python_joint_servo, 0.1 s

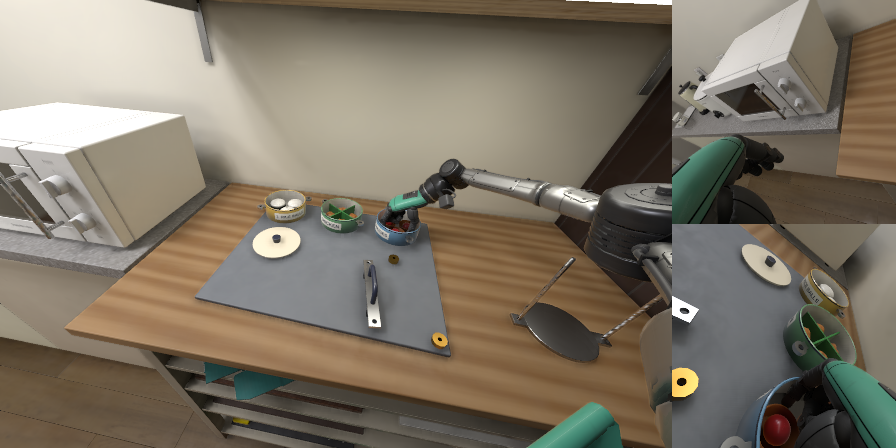R joints 102 62 -110 61 135 -57 -68, 589 -421 39, 0 -1 -100, 64 77 0, 34, tips 15 13 124, 15 80 125, 7 44 73, -10 40 65, -21 39 59. L joints 99 84 -51 124 84 -98 46, 418 331 313, 0 0 -100, -98 -17 0, 96, tips 15 12 123, 21 -106 124, 4 -106 125, -13 -107 122, -28 -104 102. Torso joints 224. Base. Camera 151 -34 459, 74 -32 -59, -36 -93 5
right.servo_j([1.778, 1.079, -1.921, 1.057, 2.352, -0.993, -1.185])
right.gripper.move(0.034)
right.move_thumb(0.015, 0.013, 0.124)
right.move_index(0.015, 0.080, 0.125)
right.move_middle(0.007, 0.044, 0.073)
right.move_ring(-0.010, 0.040, 0.065)
right.move_little(-0.021, 0.039, 0.059)
left.servo_j([1.721, 1.469, -0.898, 2.168, 1.458, -1.703, 0.807])
left.gripper.move(0.096)
left.move_thumb(0.015, 0.012, 0.123)
left.move_index(0.021, -0.106, 0.124)
left.move_middle(0.004, -0.106, 0.125)
left.move_ring(-0.013, -0.107, 0.122)
left.move_little(-0.028, -0.104, 0.102)
torso.move(0.224)
base.move(0.000, 0.000, 0.000)

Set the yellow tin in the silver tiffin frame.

right.servo_j([1.849, 1.085, -1.965, 1.073, 2.355, -1.017, -1.160])
right.move_index(0.015, 0.080, 0.126)
left.servo_j([1.718, 1.473, -0.901, 2.171, 1.457, -1.698, 0.808])
torso.move(0.225)
